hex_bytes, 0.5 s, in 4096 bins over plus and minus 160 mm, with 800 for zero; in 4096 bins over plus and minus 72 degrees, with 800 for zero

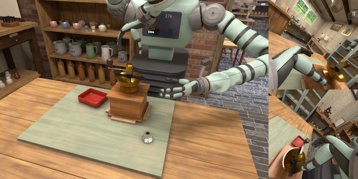R -13 216 640, 0 100 0, -83 0 56, 69, tips 13 -2 105, 20 77 105, 6 81 105. L 117 325 585, -93 7 35, 35 0 94, 81, tips 13 10 103, 18 -89 104, 3 -90 105. Base. Camera 488, 1 51 86, 100 -2 0

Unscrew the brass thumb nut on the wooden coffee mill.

7EA7E98AE801805E928558018868037FF7818067FF7648017F67FD813800800800000800800800800800800800800800800800800
